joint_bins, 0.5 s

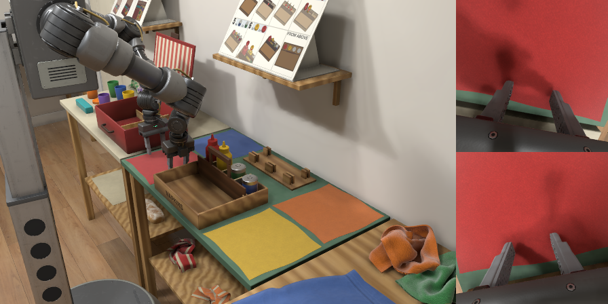R joints 54 -2 -101 65 -54 -22 52, 409 57 24, -2 21 -98, 99 14 1, 53. L joints 64 33 -124 97 -38 -24 -115, 380 246 23, 1 -8 -100, -99 -15 0, 54. Torso joints 919. Base. Camera -45 -1450 842, 36 82 -44, 91 -42 -3

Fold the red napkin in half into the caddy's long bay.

127 127 127 124 130 129 125 122 126 127 128 125 130 128 126 125 128 128 128 128
